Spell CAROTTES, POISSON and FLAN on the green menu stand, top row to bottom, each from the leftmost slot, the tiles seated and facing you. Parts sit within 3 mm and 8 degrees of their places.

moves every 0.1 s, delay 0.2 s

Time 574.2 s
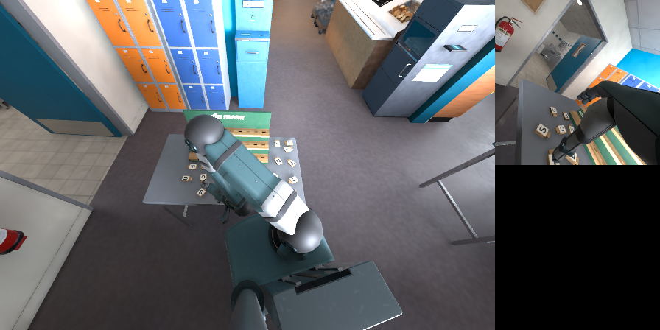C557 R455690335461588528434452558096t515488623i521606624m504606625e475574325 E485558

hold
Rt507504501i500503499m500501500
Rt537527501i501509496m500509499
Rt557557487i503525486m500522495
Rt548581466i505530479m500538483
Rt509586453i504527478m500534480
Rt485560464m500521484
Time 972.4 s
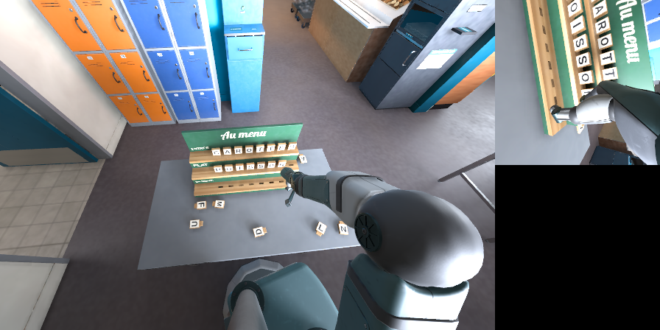C557 R553671342546588513444518581000t556533618i521543563m504553624e546547262 E570558

R496503499480477490500
R495504500480477491500
R494506500480476493500
R493509500480476494500
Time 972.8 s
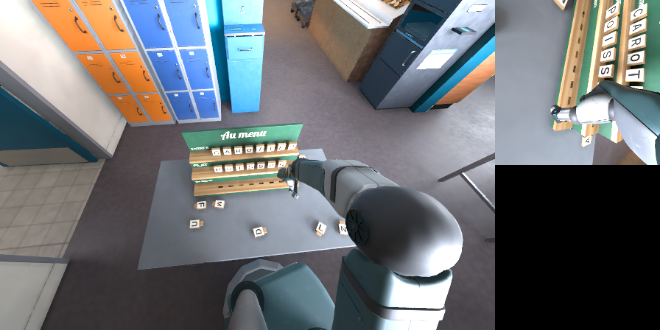C557 R552671342556583505427547549000t556533618i521543563m504553624e545550266 E570558

R492511500482477496500
R491513499484479497500
R493514499487484499500
R496513499491489499500
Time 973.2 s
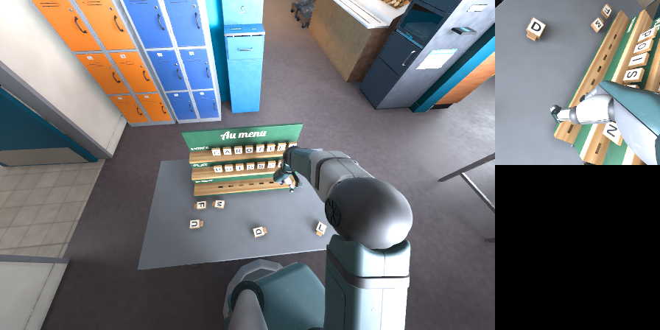C557 R549675341560580504420560509000t556533618i521543563m504553624e542558273 E570558

R498508500
R499503499499498500500
hold
hold
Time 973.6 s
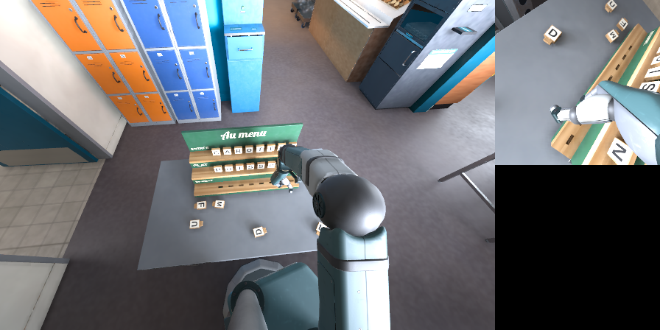C557 R548679341560580503420560496000t556533618i521543563m504553624e541563277 E570558

hold
B494500501
R500499500 B484500502
B473500504
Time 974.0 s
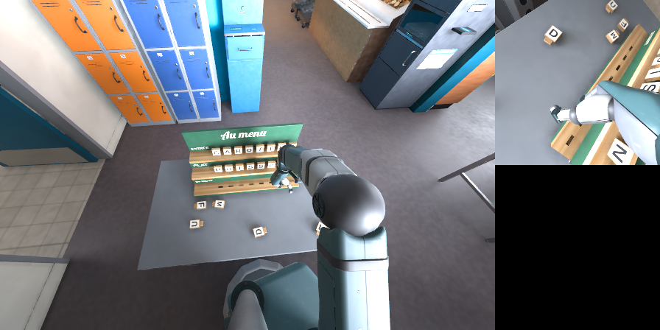C557 R548679341560580503420560496000t556533618i521543563m504553624e541563276 E570558

B462500507
B453499508
B444499509
B438499507
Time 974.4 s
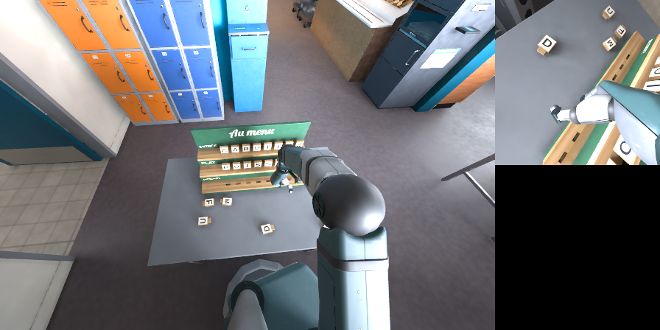C557 R548679341560580503420560496000t556533618i521543563m504553624e541563276 E570558

B433499506
B431499507
B430499507
B432499506
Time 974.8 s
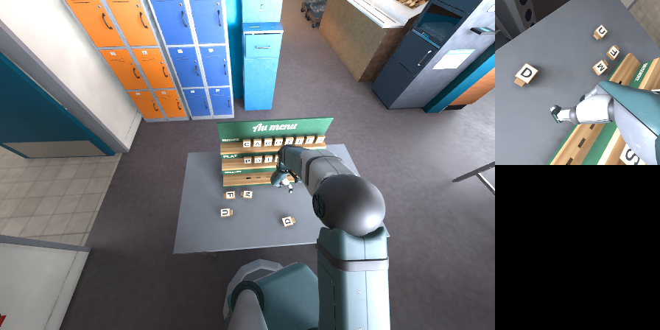C557 R548679341560580503420560496000t556533618i521543563m504553624e541563277 E570558

B435499505
B441500505
B448500504
B457500504
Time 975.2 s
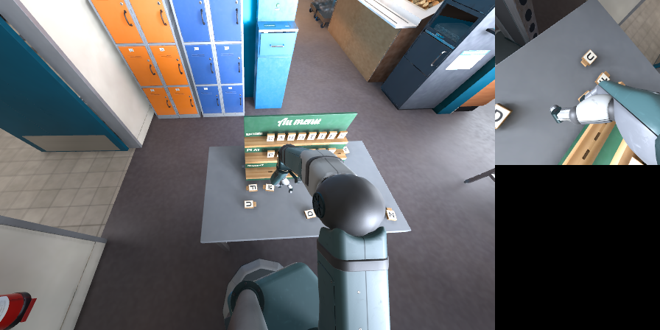C557 R548679341560580503420560496000t556533618i521543563m504553624e542563277 E570558

B467500504
B478500502
B489500501
hold
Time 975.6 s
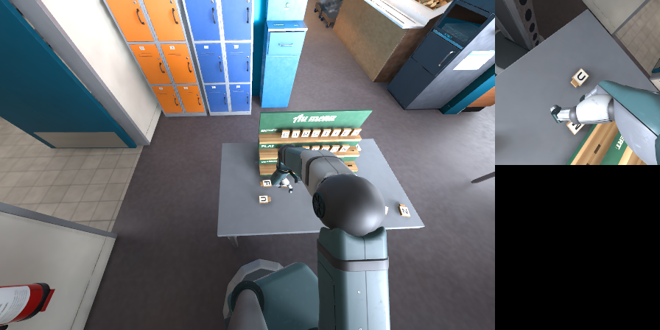C557 R548679341560580503420560496000t556533618i521543563m504553624e542563277 E570558

hold
hold
hold
R499504509 B500500500
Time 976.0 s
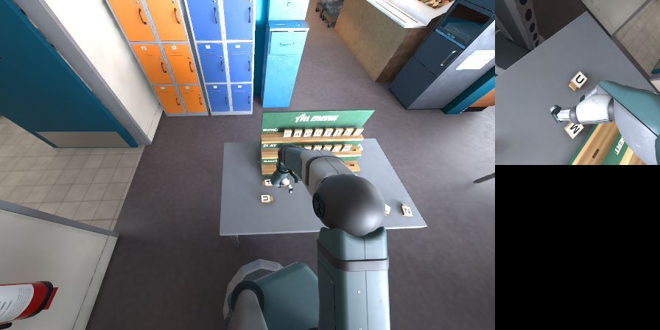C557 R548679341560580503420560496000t556533618i521543563m504553624e541563277 E570558

R499508521499500500500
R498513532
R497515538499500500500
R497516539
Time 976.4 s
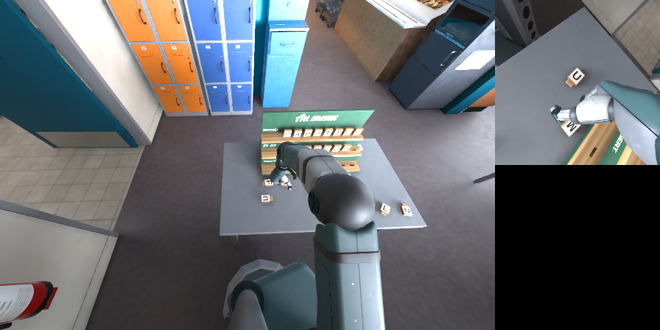C557 R547682349560580502420560495000t556533618i521543563m504553624e541570281 E570558

R497515536501500500500
R498512529502499500500
R499507520502499500500
R500503510
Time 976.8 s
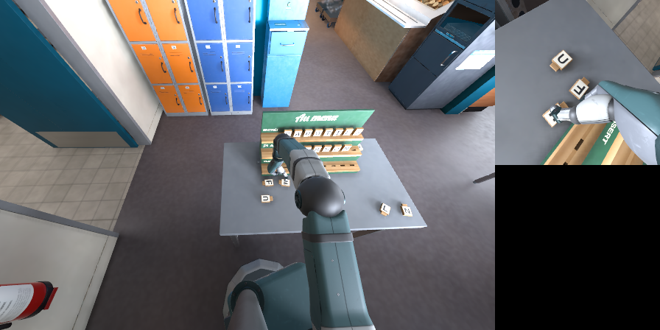C557 R546688363560580502420560495000t556533618i521543563m504553624e541588288 E570558

R500501503
hold
hold
hold
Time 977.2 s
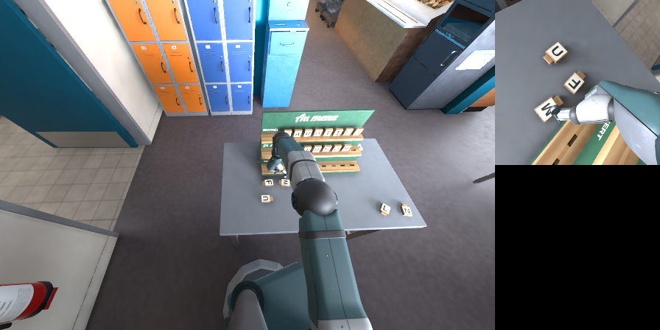C557 R546689366560580503420560495000t556533618i521543563m504553624e541592289 E570558

Rt507491498m500492495
hold
Rt504508497m501494495
Rt501518496m501497496
Rt502517496m500498496
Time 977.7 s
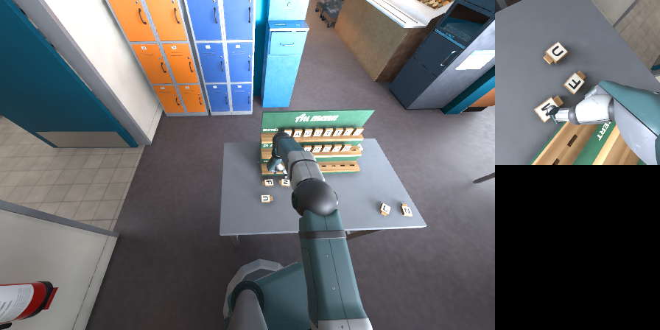C557 R546689366560580503420560495000t562528616i521543563m505545619e541592289 E570558

Rt502510497m500498496
Rt503505497m500498496
Rt503503498
Rt503502498
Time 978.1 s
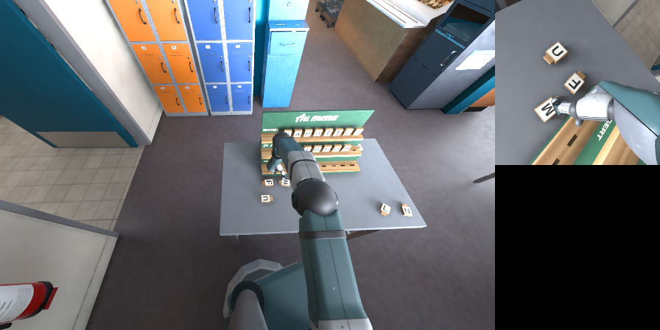C557 R546689366560580503420560495000t564545612i521543563m505542614e541592289 E570558

Rt502502498
hold
Rt500501499
R499500499t501498500
R492502497t501499500
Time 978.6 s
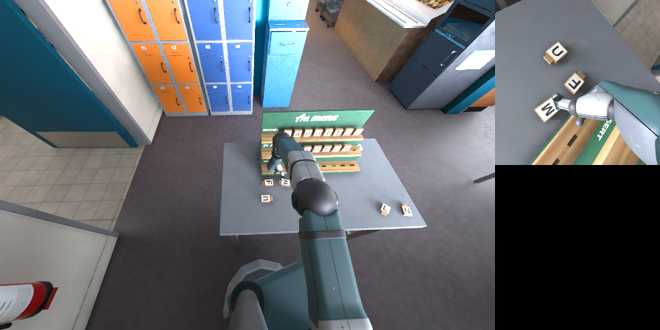C557 R546689366560580503420560495000t568549609i521543563m505541612e541592289 E570558

R485503493
R479505490
R477508489500499500500
R481514490
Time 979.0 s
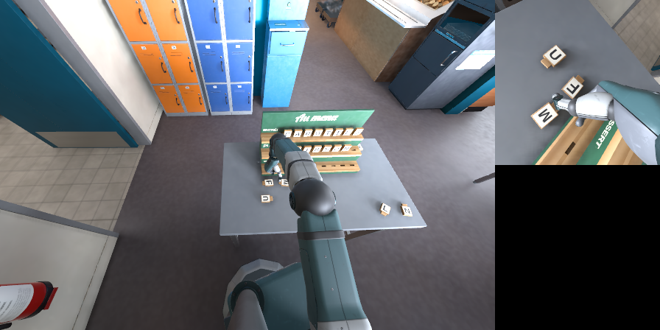C557 R539691363560580504420560495000t569548609i521543563m505541612e538590289 E570558

R486518493
R493518496
R497516499
R500512500
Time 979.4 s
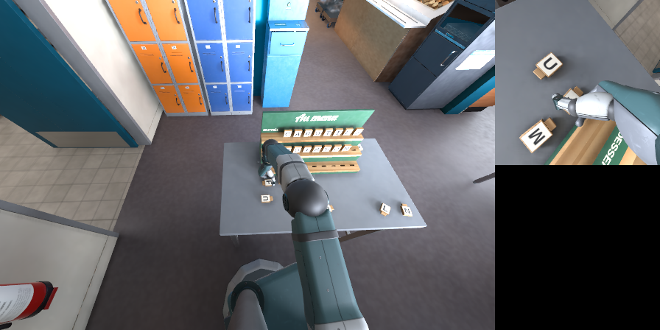C557 R535697361560580504420560494000t569548609i521543563m505541612e534592289 E570558

R500509500
R501506498
R500504497
R500503497
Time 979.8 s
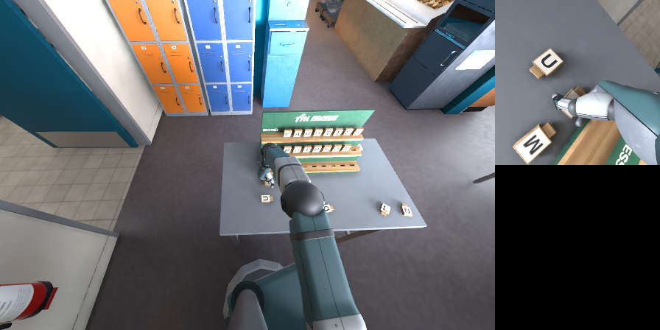C557 R534701361560580504420560494000t569548609i521543563m505541612e534594289 E570558

R500502498
hold
R501502499i500499500
Ri499499501m500501500
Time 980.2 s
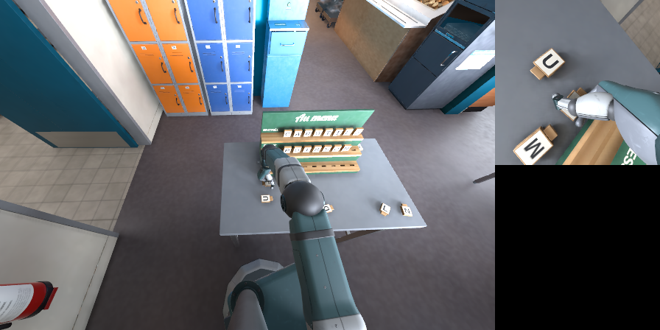C557 R534702360560580504420560495000t569548609i521542563m505541612e534594289 E570558

Ri499499501
Rm500502501
Ri500501500m500502502
Rt491507502i501502500m500503503
hold
R500502500t491508501i501502501m500503503
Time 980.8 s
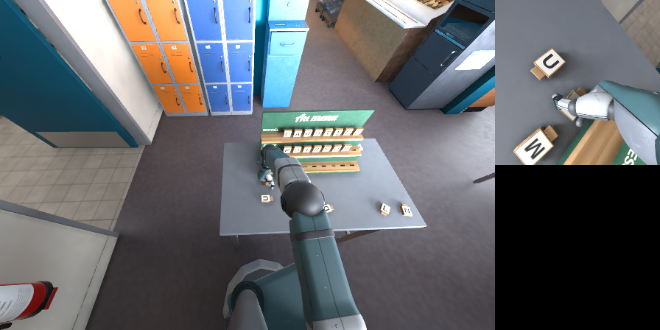C557 R535702360560580504420560495000t567549610i520542563m505541612e534594290 E570558

Rt492508500i501501501
Rt491508500m500503502
Rt491508500i500499501m500503501
Ri499499500
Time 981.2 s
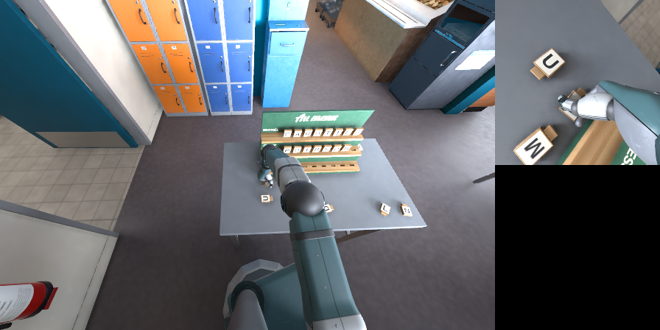C557 R534702360560580504420560494000t557557612i522543564m505542613e534594290 E570558

Rt492508499i499498500m500502501
Rt494506499i499499499
hold
Ri500501500
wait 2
R500499500t495504499
R499494499501499500500
R497490496
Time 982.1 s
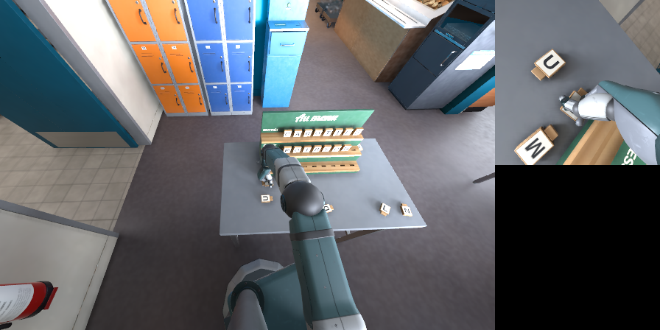C557 R534701360560580503420560494000t555558612i520542564m505543613e534594290 E570558

R494489493501499500500
R493497491500499500500
R493506493500498500500m500499499
R495510495
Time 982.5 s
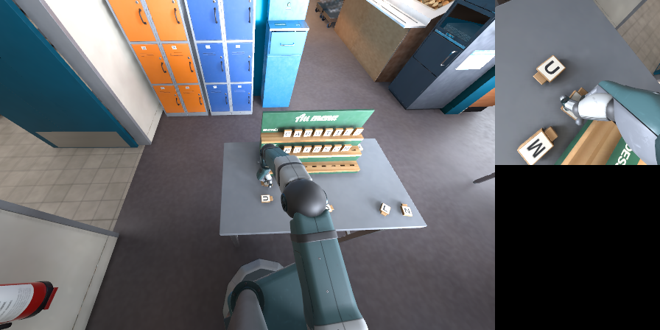C557 R532698357560580505420560493000t555559612i520542564m505545614e533589288 E570558

R498509497
R500506499t496503500
hold
hold
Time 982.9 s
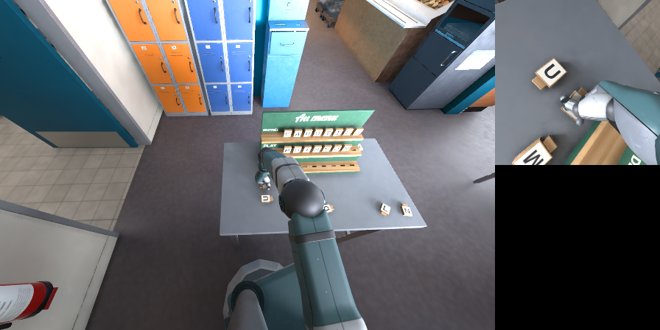C557 R531701356560580506421560492000t555559612i520542564m505544613e532590288 E570558

Rt506489503m500497499
Rt504489504
Rt503489504m500497499
Rt503492502m500498500
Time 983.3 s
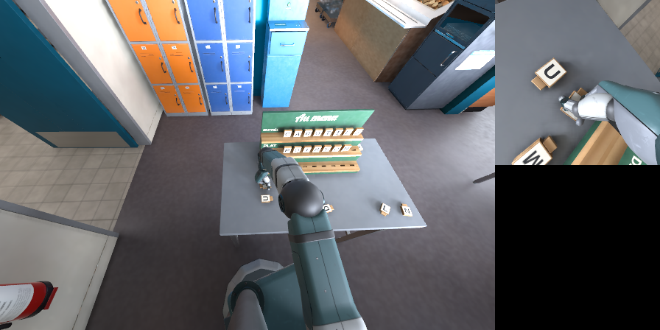C557 R531702356560580506421560492000t558551614i520542564m505541612e532590288 E570558

Rt505494500
Rt505497499i501500500m500500499
Rt504499498m500502500
Rt504500498m500503500
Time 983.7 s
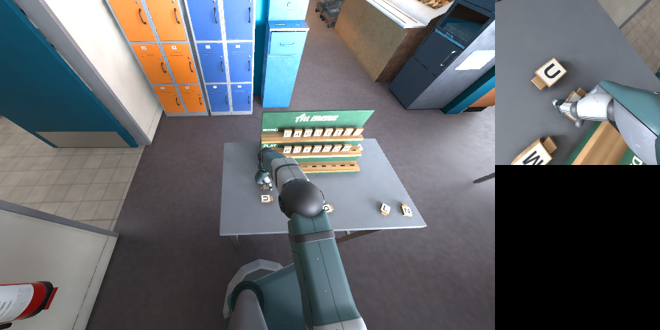C557 R531702356560580506421560492000t563543616i521542563m505540612e532590288 E570558

Rt504500498m500503501
Rt504501498i499500500m500503501
Rt504501498m500503502
Rt504500498
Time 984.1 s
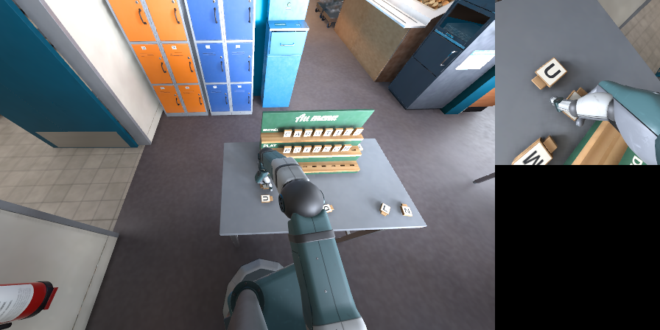C557 R531702356560580506421560492000t568543613i521542563m505541611e532590288 E570558

R500499500500501500500t505501497i499500501m500502504
R500491499500507500500i500500501m500501504
R500483498501514500500
R501478499502523501500t499502499i501500500m500499499
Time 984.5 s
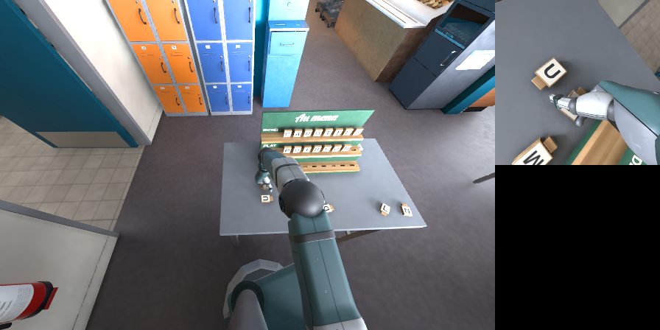C557 R531701356560580504420560495000t574545610i520542564m505543614e532589288 E570558

R502477500503530501500t497501501m500499498
R505480502502535501500t497500501m500499498
R507484503501537501500t497501501m500499498
R508487503501538502500
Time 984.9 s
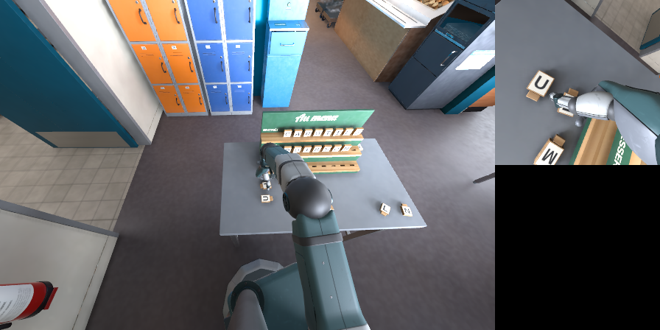C557 R532692355556581483424559529000t572546610i521542564m505542613e534583286 E570558

R510489503501538502500
R511491502501537502500t499501500
R512493501501537502500
R513495500500537502500
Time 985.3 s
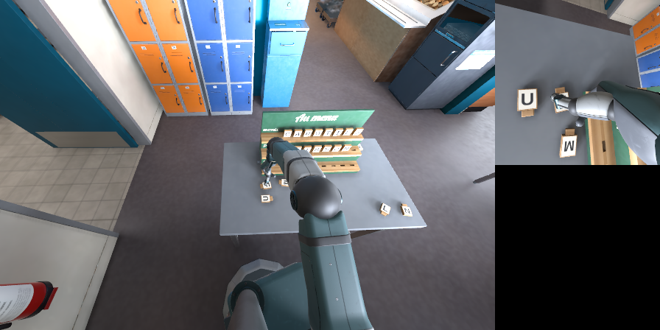C557 R535687355538582458450557565000t570547610i521542564m505541612e538581286 E570558

R513496499500538502500
R513498497500538502500
R512499495500537502500
R511499494499537502500
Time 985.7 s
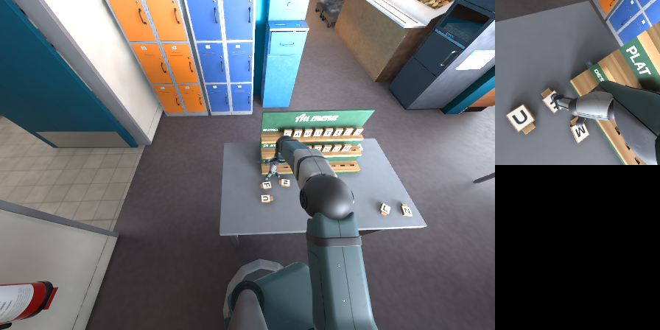C557 R539686354508583445489556582000t569547610i521542564m505541612e543578285 E570558

R509500494499538502500
R508501492499538502500
R507502491499538501500
R504503491499537501500
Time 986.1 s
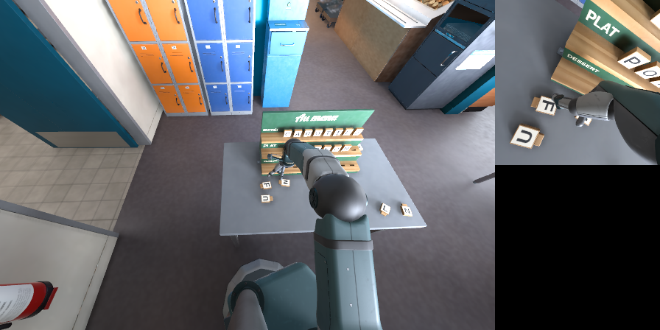C557 R542686352476582448532557576000t569547610i521542564m505541612e546575283 E570558

R501503491499537501500
R499503491499538501500
R497504490498537501500
R495504491498535501500
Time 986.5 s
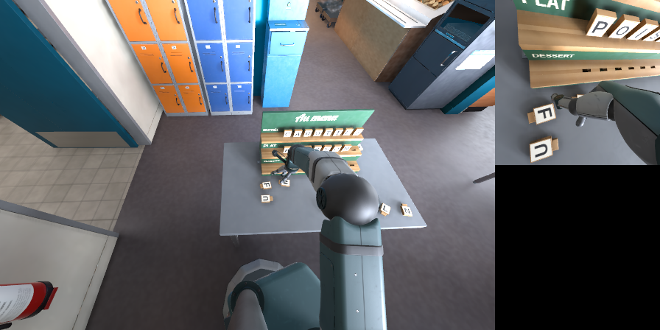C557 R542687349451581468566559547000t569547610i521542564m505541612e547570281 E570558

R493504492498532500500
R493503495499526500500
R494502497500518500500
R496501498500510500500
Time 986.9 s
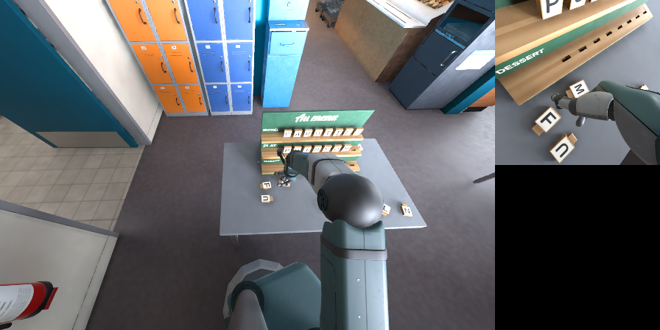C557 R539689347441580491579560512000t569547610i521542564m505541612e546568280 E570558

hold
hold
hold
hold
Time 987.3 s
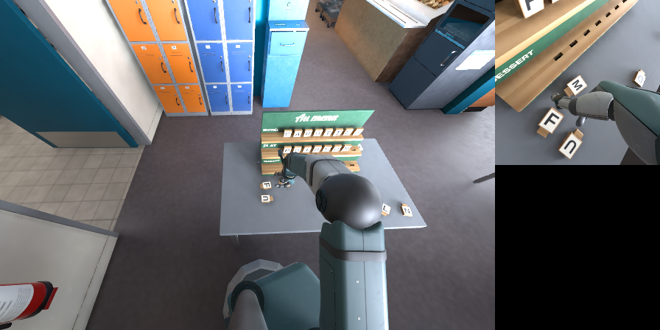C557 R538689346440580496580560505000t569547610i521542564m505541612e545568280 E570558

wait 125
Rt504496498
hold
Rt503497499
Rt500500499
hold
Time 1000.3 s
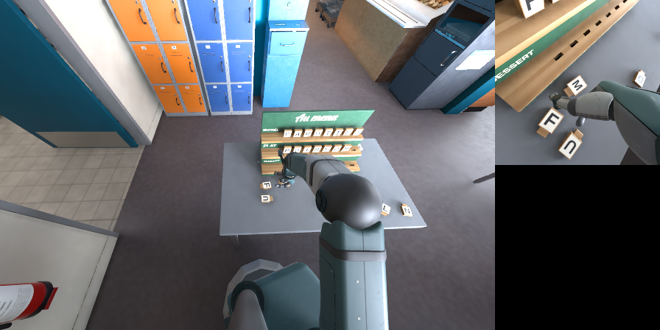C557 R538689346440580496580560505000t571547607i521542564m505541612e545568280 E570558

hold
Rt499502499
hold
Rt499502499
Rt499502499
hold
Rt499502499
Rt495506500
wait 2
Rt498502500
hold
Rt499501500
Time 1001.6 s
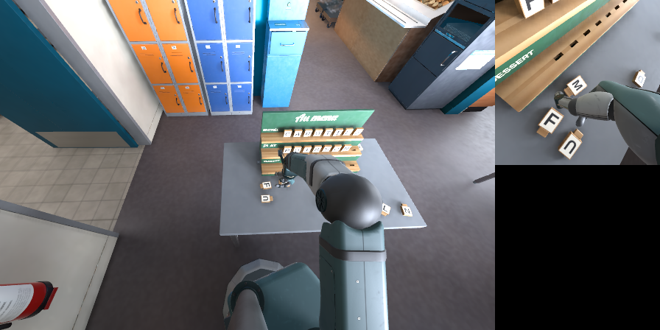C557 R538689346440580496580560505000t565554606i521542564m505541612e545568280 E570558

hold
Rt500501499
Rt500501499
hold
Rt499501500
Rt499501500
hold
R499500500t501498501
R492502500500498500500
R484504500500497500500
R477506500500496500500t501498500
R475509500500496500500t501498500
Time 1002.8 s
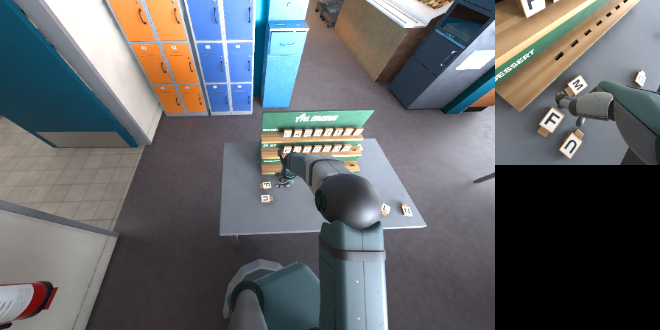C557 R536690346440580495580560507000t565554607i521542564m505541612e543568280 E570558

R480514500500496500500
R487517500
R494517500500499500500
R498515500
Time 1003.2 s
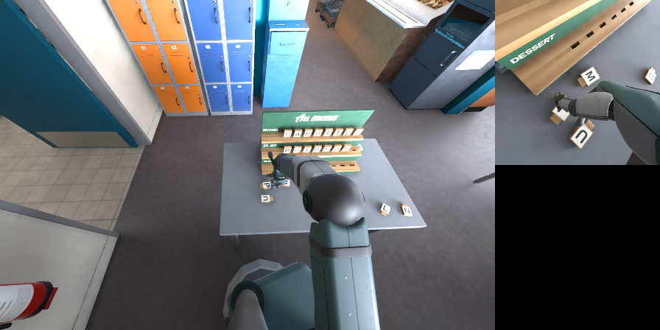C557 R527694346440580492579560511000t566552607i521542564m505541612e539572282 E570558

R500512500
R500509500
R500506501
R499504502
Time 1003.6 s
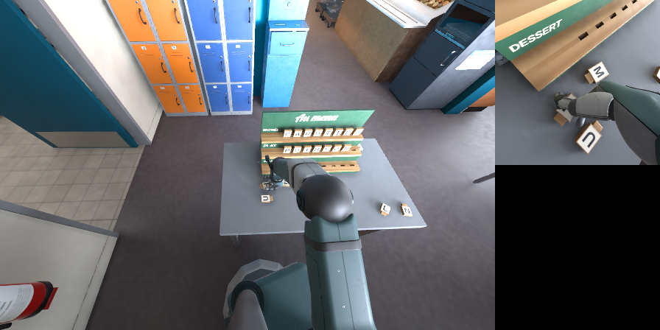C557 R526700346440580491579560511000t566552607i521542564m505541612e539576284 E570558

R500503502
R500502502
R500502501
Rm500501501
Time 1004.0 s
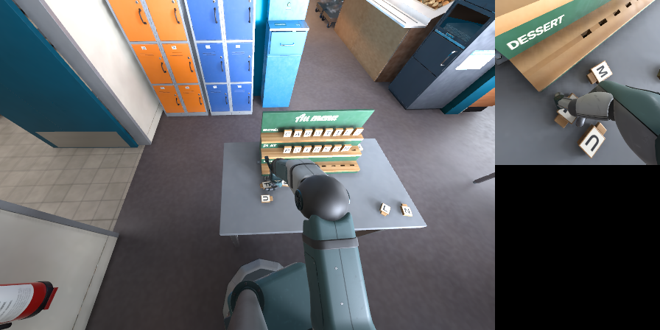C557 R526702347440580492579560511000t566551607i521542564m505541611e539578285 E570558

R500501500
Ri499500499m500503503
Rm500504503
Ri500500499m500505504
Rt491507501
hold
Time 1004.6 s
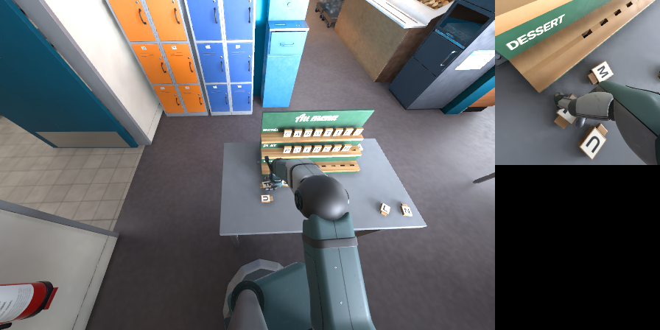C557 R526702348440580492579560511000t566551607i520542563m505540611e539578285 E570558

Rt491507501i500500501
Rt492507500m500504502
Rt492508499
Rt492508499
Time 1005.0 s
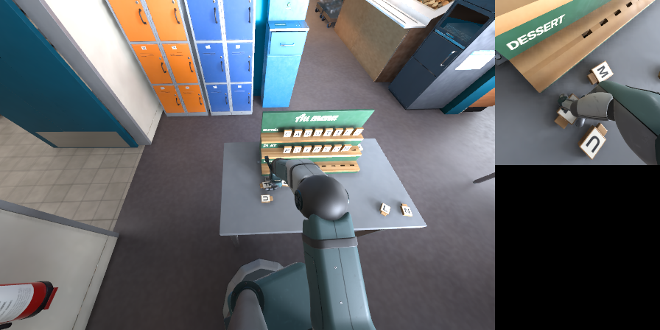C557 R526702348440580492579560511000t557558609i521542564m505541612e539578285 E570558

Rt492508499m500502501
R500503499
Rt494505499
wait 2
R500501499
R500498499
R500494499
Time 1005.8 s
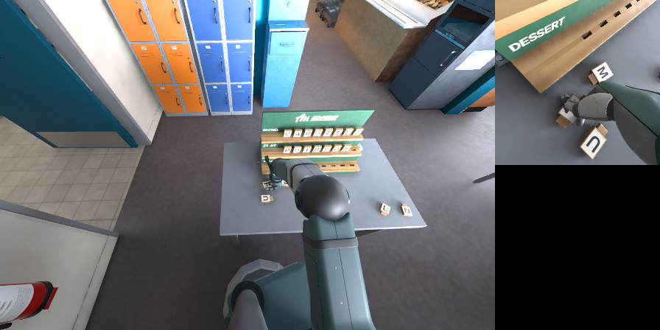C557 R526702348440580492579560512000t555560610i521542564m505543612e539578285 E570558

R500490499
R500487499
R500486500
R500491500
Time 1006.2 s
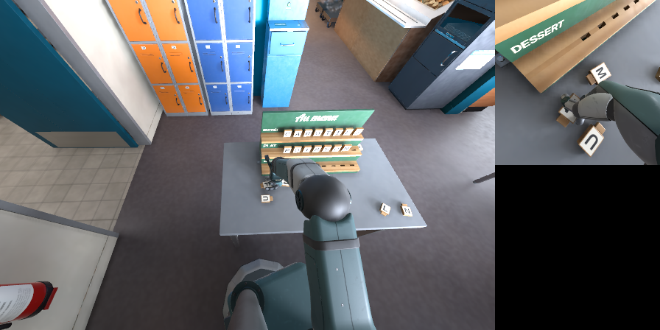C557 R526699348440580492579560511000t555561609i521542564m505545614e539575284 E570558

hold
R500499500
hold
hold
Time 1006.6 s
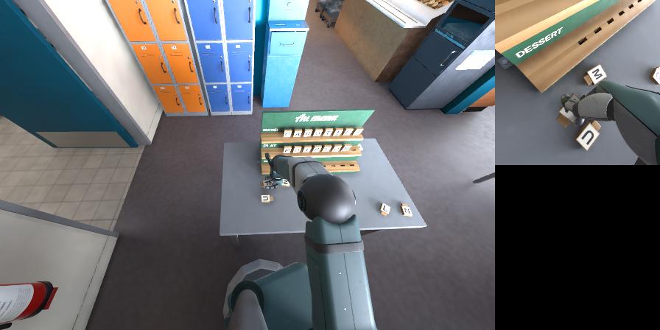C557 R526696347440580492579560511000t555561609i521542564m505545614e539574283 E570558

hold
Rt494503500m500505503
hold
Rm500505503
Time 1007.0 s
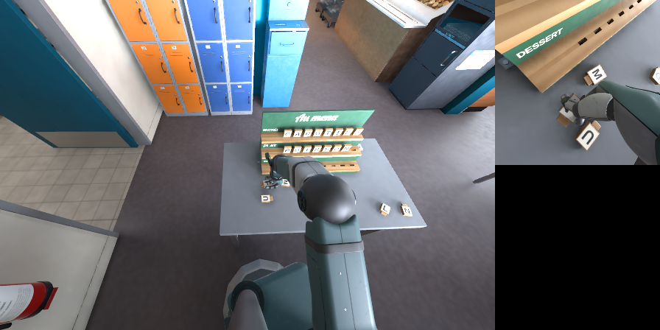C557 R526696348440580492579560511000t555561609i521542564m505546615e539573283 E570558

Rm500503502
Rm500500501
Rm500497500
hold
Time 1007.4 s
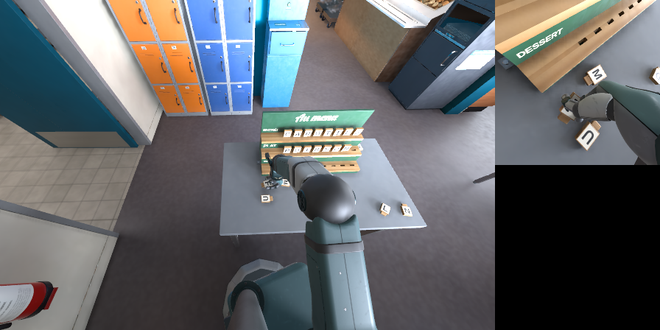C557 R526696348440580492579560511000t553561609i521542564m505553619e539573283 E570558

hold
hold
R503492501502498500500
R506483502505495500500
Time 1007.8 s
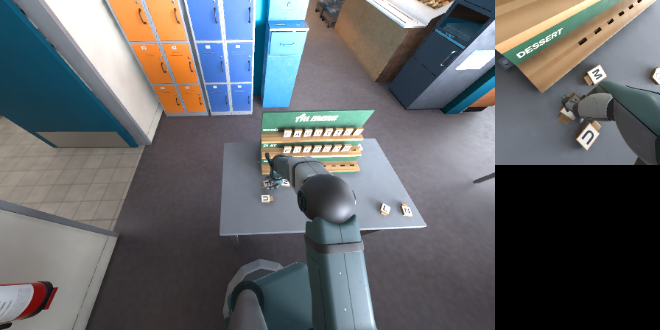C557 R526696348440580492579560511000t553561609i521542564m504551619e539573283 E570558

R512479505511490500500
R516480507517485499500
R521482509521481497500
R523484510523479494500
